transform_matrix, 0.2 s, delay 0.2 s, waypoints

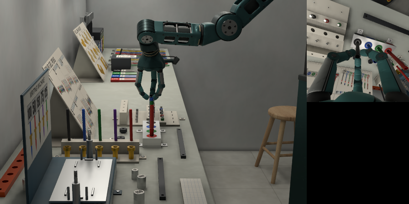R 321 425 135, 0 0 -100, -77 64 0, 14, tips 0 -15 153, 13 8 152, -13 8 152. Base. Camera -1227 1226 564, 86 -45 -25, -46 -89 1
matrix: -0.639 -0.769 -0.005 0.321 -0.769 0.639 0.001 0.425 0.003 0.004 -1.000 0.135; gripper: 0.014; thumb: 0.000 -0.015 0.153; index: 0.013 0.008 0.152; middle: -0.013 0.008 0.152
base: 0.000 0.000 0.000

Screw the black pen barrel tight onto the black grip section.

matrix: 0.290 -0.957 -0.008 0.321 -0.957 -0.290 -0.001 0.425 -0.001 0.008 -1.000 0.134; gripper: 0.022; thumb: 0.000 -0.019 0.153; index: 0.017 0.010 0.153; middle: -0.017 0.009 0.153
